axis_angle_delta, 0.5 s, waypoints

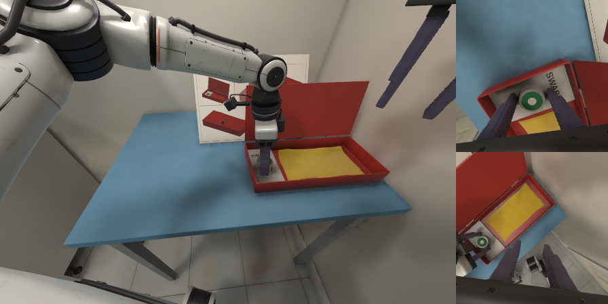R 438 -209 273, 11 -11 -99, -53 -85 4, 46. L 494 -18 32, 1 -14 -99, 100 8 0, 64. Base. Camera 151 19 380, 71 16 -68, 22 -97 0

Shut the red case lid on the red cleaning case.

right position: 0.0 0.0 0.0; rotation: 0.75 0.66 0.03 0.1
left position: 0.0 0.0 6.4; rotation: -0.68 0.64 -0.37 0.1
base: 0.0 0.0 0.0
